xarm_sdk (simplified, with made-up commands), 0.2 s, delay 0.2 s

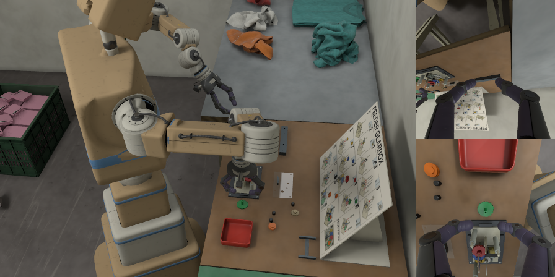R 307 -244 41, 0 0 -100, -86 52 0, 40, tips 0 -29 130, 0 28 131. L 408 112 108, 46 -46 -76, 71 71 0, 35, tips 0 26 146, 0 -25 147. Base. Camera -67 -1200 1196, 21 72 -66, 94 -33 -7
right.set_servo_cartesian([306.5, -244.5, 41.5, 179.8, 0.2, -121.0])
right.set_gripper_position(269)
right.move_thumb(0.0, -28.6, 129.7)
right.move_index(0.0, 27.9, 130.8)
left.set_servo_cartesian([408.4, 111.9, 108.2, 179.8, 40.3, 134.9])
left.set_gripper_position(233)
left.move_thumb(0.0, 25.9, 146.0)
left.move_index(0.0, -25.3, 146.9)
base.move(0.0, 0.0, 0.0)

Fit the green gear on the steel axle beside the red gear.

right.set_servo_cartesian([299.7, -253.8, 22.1, 179.8, 0.2, -118.7])
right.move_thumb(0.0, -28.5, 129.7)
right.move_index(0.0, 28.0, 130.1)
left.set_servo_cartesian([408.5, 111.9, 108.2, 179.8, 40.3, 134.9])
left.set_gripper_position(232)
left.move_thumb(0.0, 26.0, 145.9)
left.move_index(0.0, -25.4, 146.8)
base.move(0.2, 0.0, 0.0)
